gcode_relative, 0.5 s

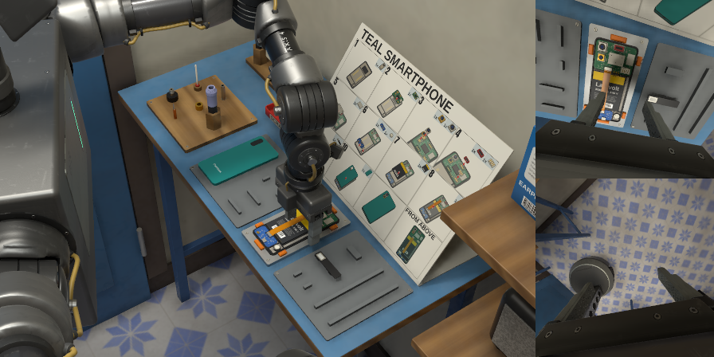R 372 -515 1059, 0 0 -100, 0 -100 0, 110. L 483 97 870, 0 0 -100, 37 -93 0, 65. Base. Camera 260 -795 1939, 12 69 -72, 98 -19 -1

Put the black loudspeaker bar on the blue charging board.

T2 G91 G1 X28.3 Y-60.3 Z-10.8 A0.0 B0.0 C0.0 S71.9
